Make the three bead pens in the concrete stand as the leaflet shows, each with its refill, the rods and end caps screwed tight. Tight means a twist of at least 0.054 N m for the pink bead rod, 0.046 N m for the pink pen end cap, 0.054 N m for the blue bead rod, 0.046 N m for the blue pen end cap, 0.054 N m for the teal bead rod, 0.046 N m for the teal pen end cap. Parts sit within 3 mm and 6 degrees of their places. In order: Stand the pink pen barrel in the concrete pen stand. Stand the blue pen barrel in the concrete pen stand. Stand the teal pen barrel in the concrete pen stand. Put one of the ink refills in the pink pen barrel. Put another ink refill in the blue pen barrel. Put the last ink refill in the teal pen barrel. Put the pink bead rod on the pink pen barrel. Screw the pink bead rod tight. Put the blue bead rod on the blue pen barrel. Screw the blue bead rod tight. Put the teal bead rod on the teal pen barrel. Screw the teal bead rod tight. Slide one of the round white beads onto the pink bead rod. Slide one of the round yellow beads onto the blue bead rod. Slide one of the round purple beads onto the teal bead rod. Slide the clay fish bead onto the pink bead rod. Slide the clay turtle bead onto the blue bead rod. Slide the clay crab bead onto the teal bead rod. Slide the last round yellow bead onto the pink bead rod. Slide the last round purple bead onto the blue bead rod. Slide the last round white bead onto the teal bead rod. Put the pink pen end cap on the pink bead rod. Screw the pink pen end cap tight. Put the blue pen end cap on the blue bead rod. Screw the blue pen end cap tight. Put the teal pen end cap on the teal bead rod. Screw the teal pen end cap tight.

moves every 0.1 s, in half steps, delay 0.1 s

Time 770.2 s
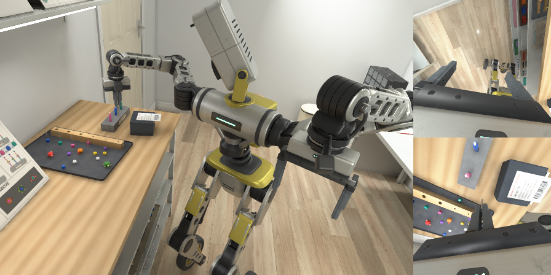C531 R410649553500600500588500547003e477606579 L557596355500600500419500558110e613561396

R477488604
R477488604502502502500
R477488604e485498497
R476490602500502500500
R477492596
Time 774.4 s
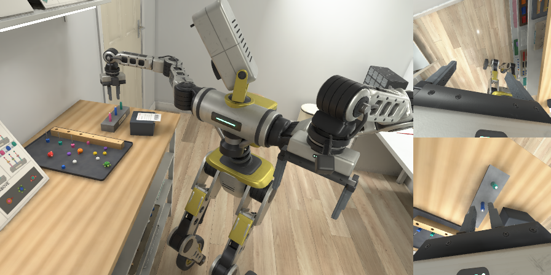C531 R395659577500600500582500557027e466609576 L557596355500600500419500558110e612562396

R463514400500478500500
R463514400500478500500
R465516399500478500500
R463514400498478500500e444508472
R463514400498478500500
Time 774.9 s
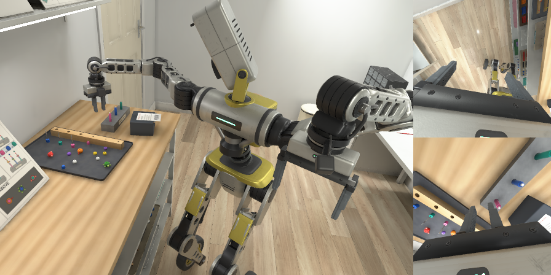C531 R386663550500600501569500572027e453610570 L557596355500600500419500558110e613561396

R463514400500478500500
R465516399500478500500
R463516400500478500500
R464514406500478500500
R468512413500480500500
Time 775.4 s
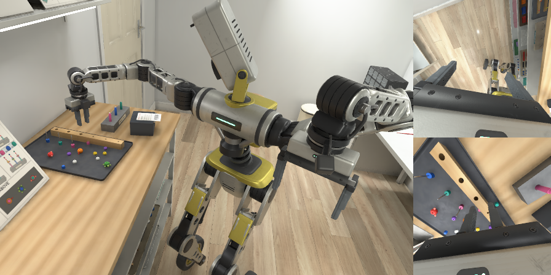C531 R376667523500600501553499585027e436610558 L557596355500600500419500558110e613561396

R476508432498486502500
R483506455498490502500
R491502479
R496500493500498500500
R500500500
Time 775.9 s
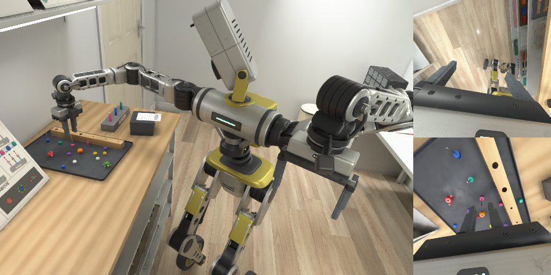C531 R371668510500600500544500590027e431611551 L557596355500600500419500558110e613561396

hold
hold
R500514500
R500526500
R498534500
R500536500
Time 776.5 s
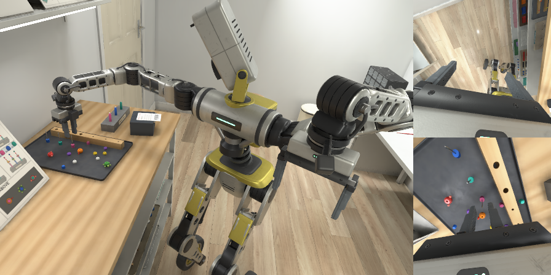C531 R371672510500600500544500590027e430611551 L557596355500600500419500558110e613561396

R500538500
R500538500
R500536500
R500532500
R500526500
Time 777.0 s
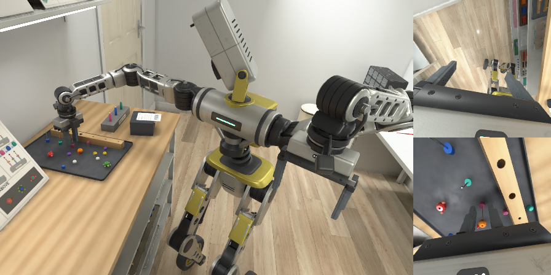C531 R371682510500600500544500590027e429612549 L557596355500600500419500558110e613561396

R500520502
R500512500
R500504500
hold
hold
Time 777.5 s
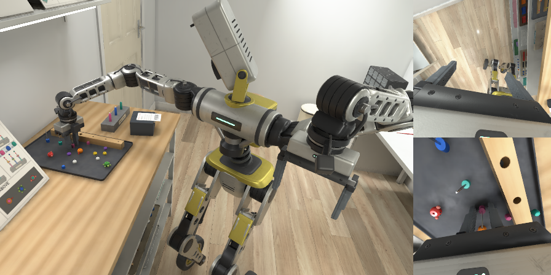C531 R371686510500600500544500590027e429612549 L557596355500600500419500558110e613561396

R500500500500500500482
hold
hold
R500500500
R500490500
R500472500
